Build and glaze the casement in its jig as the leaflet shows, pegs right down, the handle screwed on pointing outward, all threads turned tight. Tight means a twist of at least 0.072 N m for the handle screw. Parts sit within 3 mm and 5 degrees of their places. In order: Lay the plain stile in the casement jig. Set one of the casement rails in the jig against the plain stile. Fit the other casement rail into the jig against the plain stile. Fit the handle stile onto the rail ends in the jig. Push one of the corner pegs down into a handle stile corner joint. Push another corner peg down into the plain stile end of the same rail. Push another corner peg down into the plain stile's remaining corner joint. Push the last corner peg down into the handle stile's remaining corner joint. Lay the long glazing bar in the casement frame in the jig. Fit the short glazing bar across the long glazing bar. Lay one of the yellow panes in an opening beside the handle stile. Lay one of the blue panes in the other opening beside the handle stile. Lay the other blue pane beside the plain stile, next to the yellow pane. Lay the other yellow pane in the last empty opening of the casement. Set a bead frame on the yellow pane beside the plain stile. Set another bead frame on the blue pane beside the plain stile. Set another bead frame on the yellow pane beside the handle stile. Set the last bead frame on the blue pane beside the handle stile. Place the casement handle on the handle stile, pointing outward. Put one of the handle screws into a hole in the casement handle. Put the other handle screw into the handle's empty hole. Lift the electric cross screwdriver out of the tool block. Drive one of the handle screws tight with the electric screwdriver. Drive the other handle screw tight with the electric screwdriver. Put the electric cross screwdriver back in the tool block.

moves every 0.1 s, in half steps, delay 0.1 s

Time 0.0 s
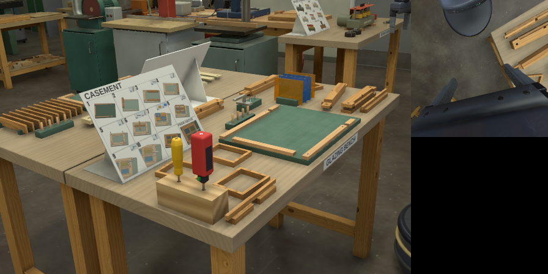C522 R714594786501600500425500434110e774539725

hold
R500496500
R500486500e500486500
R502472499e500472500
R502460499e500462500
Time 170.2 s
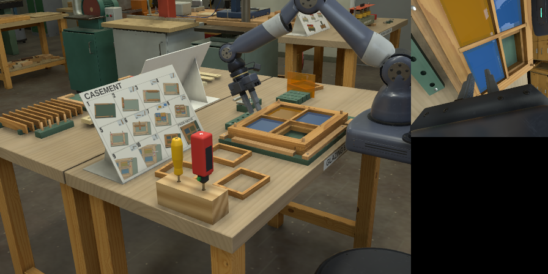C522 R539637650536589473567455441026e583537641

R560488603521536500500
R564488610523540500500
R564488612521542502500
R562488611521540502500
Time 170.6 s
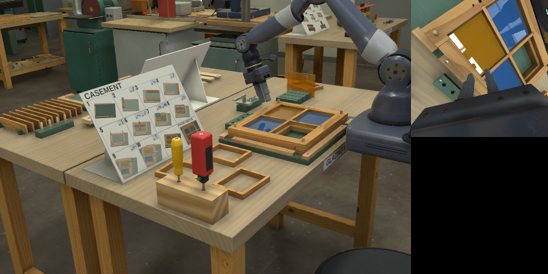C522 R551635673529593477547465419026e592531650

R565488614521542502500
R564488610520542503500
R564488610518542503500
R562488611518542503500
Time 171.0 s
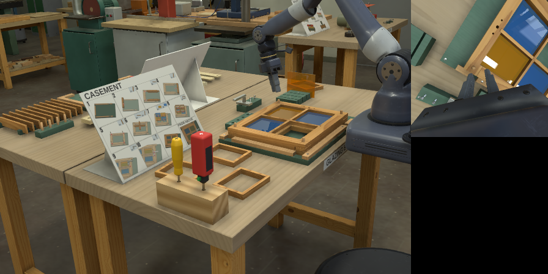C522 R565633697520596483518479404026e603528659

R562488611518542503500
R562488613516544506500
R564490610514544506500
R564488610514542506500
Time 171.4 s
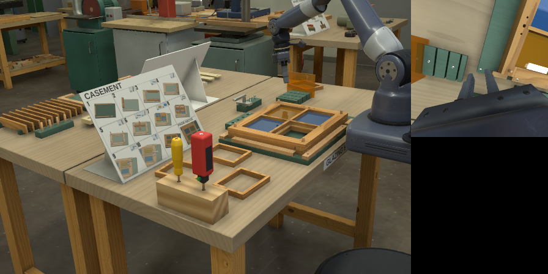C522 R578631722512599489486491401026e612528668

R561488609514542506500
R561488607512542507500
R553490595510538507500
R545490583509534508500
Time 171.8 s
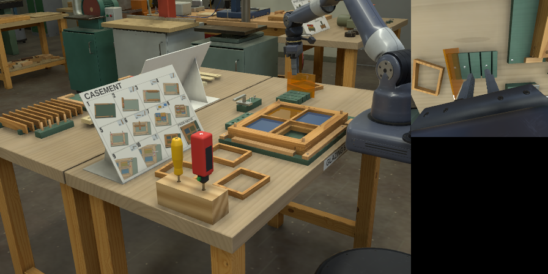C522 R592628746505600495456498410026e621532677

R535492563506526507500
R528494544506518505500
R516496527503510503500
R507498510
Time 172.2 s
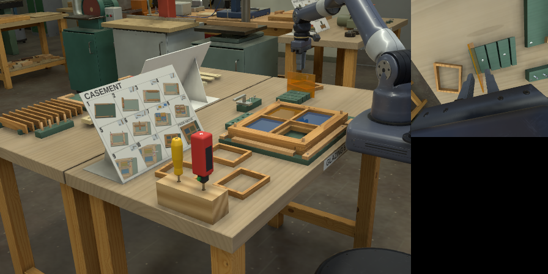C522 R599627758500600499441499419026e626537684

R503498503502502499500
hold
hold
hold
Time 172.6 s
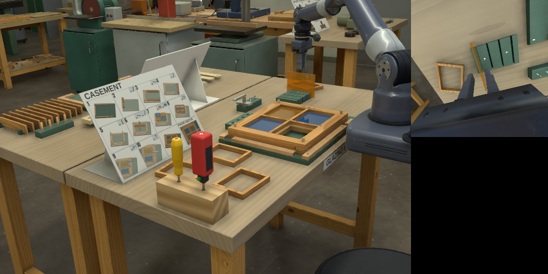C522 R599627760500600500440500420026e626538685

hold
R499498496
hold
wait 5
R503518497
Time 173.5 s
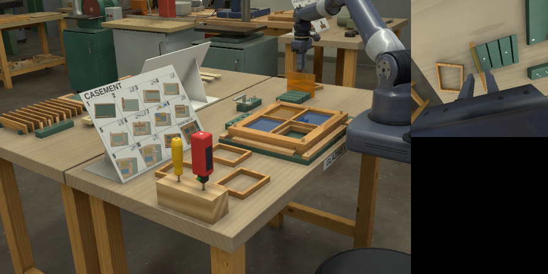C522 R599627759500600500440500420026e626538685

R503538497
R503540497
R503530497
hold
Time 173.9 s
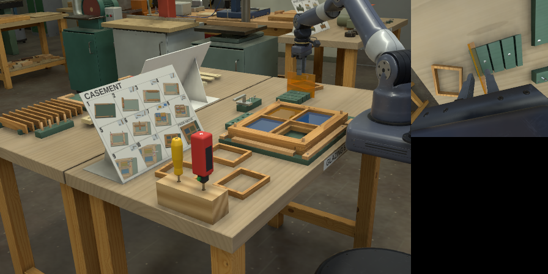C522 R600634759500600500440500420026e626540686

R501502498
hold
R499498498500500500474
hold
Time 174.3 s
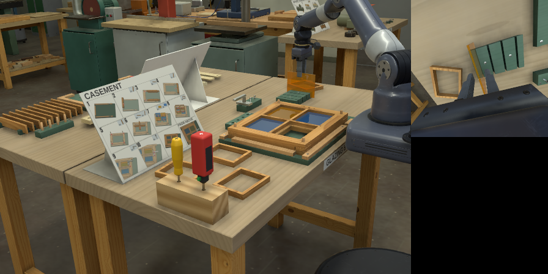C522 R600635759500600500440500420026e626540686

hold
hold
hold
hold
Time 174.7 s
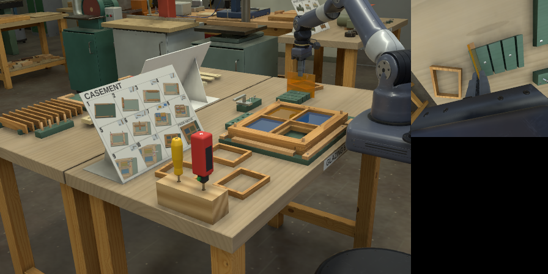C522 R600635759500600500440500420004e626540686

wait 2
R502474499
R501450498
R497444484500496500500
R494454466497490497500
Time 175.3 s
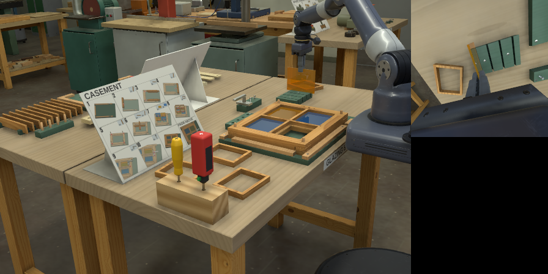C522 R600629759500600500440500420003e626538685

R490452438496480495500
R485448413494472493500
R482452395492466494500
R479462385490464493500
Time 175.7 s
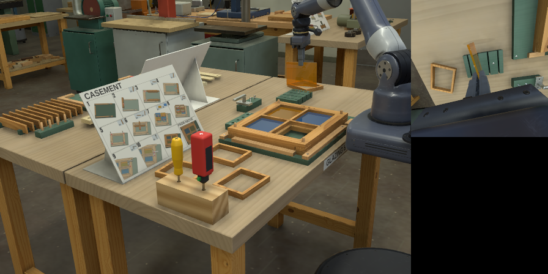C522 R596619744504600497454499411003e626529676

R476476378490462493500
R476488378490462493500
R476494376488460493500
R476496378486462494500
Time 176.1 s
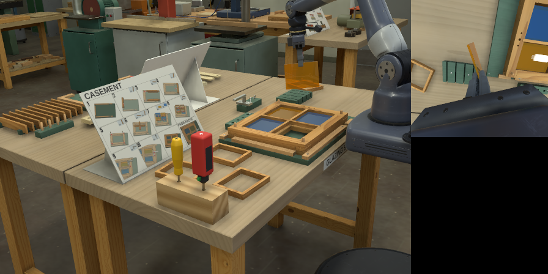C522 R591614718511599492481494402003e624518661

R476498376486462494500
R476498378486462494500
R478498377484462496500
R477498380482462497500
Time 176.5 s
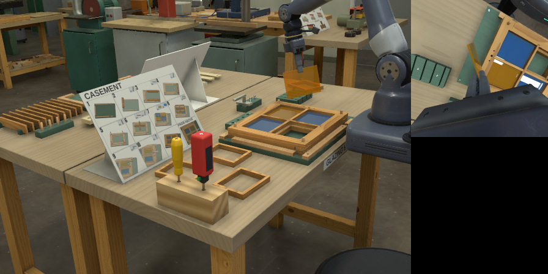C522 R585614691519597486510484402003e623512648

R477498380482462497500
R476498378482462497500
R476496378482462497500
R475498378481464499500
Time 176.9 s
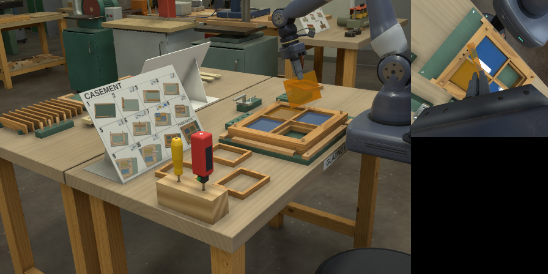C522 R580614665526595481537472411003e622509638

R475502378479464500500
R477508380479464500500
R477518388481468499500
R480526397481472499500
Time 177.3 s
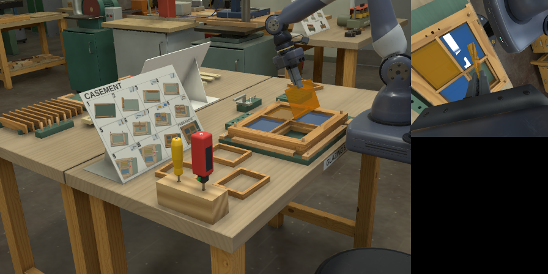C522 R575615639533591476558461429003e619508630

R483528415484476501500
R487524435487482500500
R491518457492488500500
R494512473494492502500
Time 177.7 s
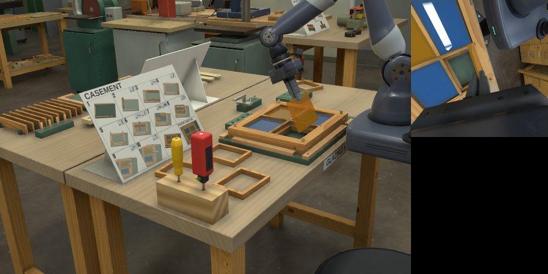C522 R571621622537589473569454444003e611511625

R499504488496496501500
hold
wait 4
R503500503
hold
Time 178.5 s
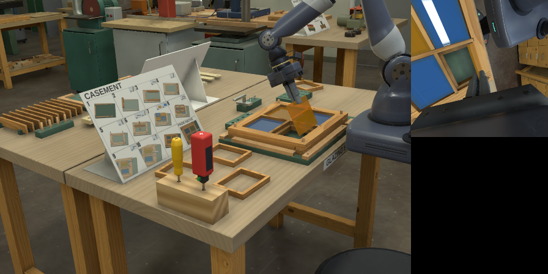C522 R570622619537588472570453447003e610512624

hold
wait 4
R501502502498500499500
R499506502
R499508502496500501500
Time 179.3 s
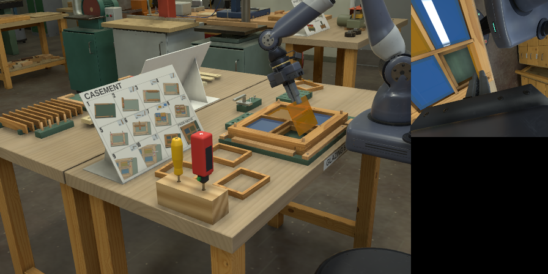C522 R571622620538588472570453447003e609512625

R501508504
R504504505
R504500505
R502502501
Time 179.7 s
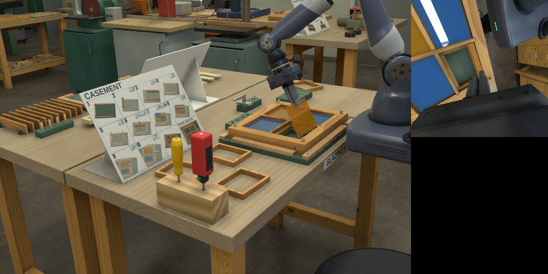C522 R570624621537588470571452448003e608513626

R502504499
R501504498502500499500
R501502496503500497500
R501502498
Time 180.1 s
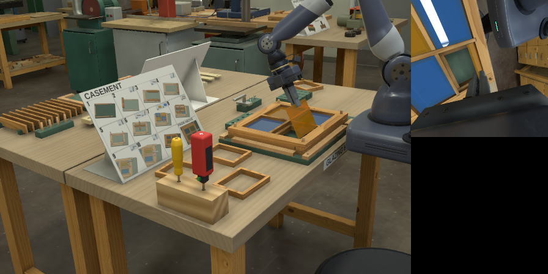C522 R570625621538588471570452447003e607513625

hold
hold
hold
R502504499
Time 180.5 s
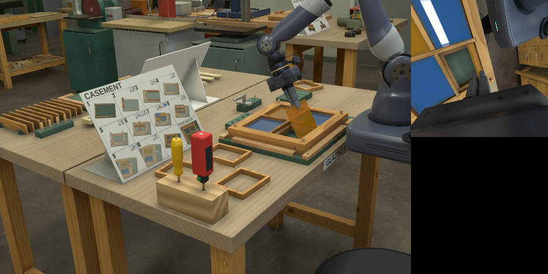C522 R570626620539588472570452447003e606514625

R504508499
R504508499
R502506499500500500523
R502504501
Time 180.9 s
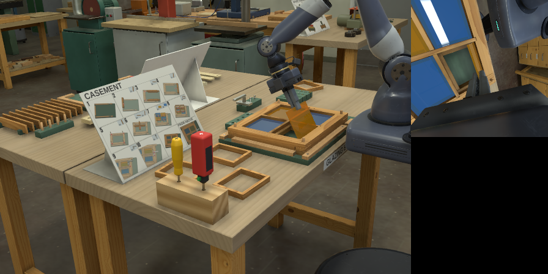C522 R570628620539588472570452447003e605514625

hold
hold
hold
hold
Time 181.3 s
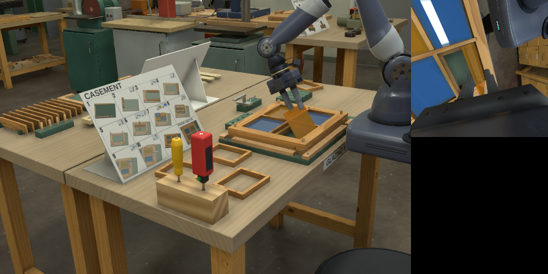C522 R570628620539588472570452447026e605514625

R501500502
R493510506
R485520513
R482526516
R482528516
